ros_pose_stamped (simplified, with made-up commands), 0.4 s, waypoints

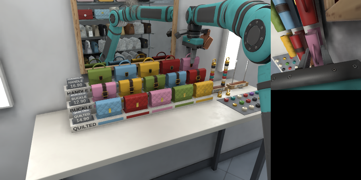R 845 -314 185, 5 0 -100, 100 -3 5, 30. Base. Camera 77 345 436, 84 -37 -40, -41 -91 -1
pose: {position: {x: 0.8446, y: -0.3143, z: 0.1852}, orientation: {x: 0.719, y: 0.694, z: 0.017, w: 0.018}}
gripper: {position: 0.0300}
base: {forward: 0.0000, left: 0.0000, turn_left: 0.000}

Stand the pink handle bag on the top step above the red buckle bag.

pose: {position: {x: 0.8456, y: -0.3143, z: 0.1837}, orientation: {x: 0.719, y: 0.694, z: 0.015, w: 0.018}}
gripper: {position: 0.0480}
base: {forward: -0.0001, left: 0.0000, turn_left: 0.000}
